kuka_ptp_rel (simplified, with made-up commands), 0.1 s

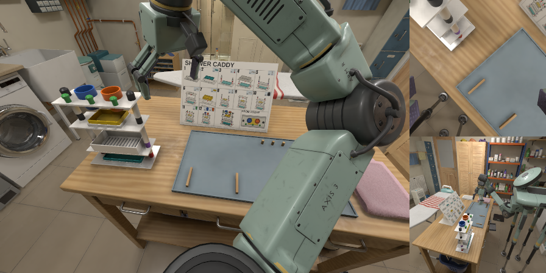R joints 41 114 -43 103 121 -111 33, 577 140 332, 19 21 -96, 74 -67 0, 120. Torso joints 607. Base. Head 8 42. Camera 239 12 492, 73 10 -68, 14 -99 0

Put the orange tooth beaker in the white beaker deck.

PTP_REL {A1 0.09, A2 -0.14, A3 0.01, A4 0.16, A5 -0.03, A6 0.01, A7 0.00}
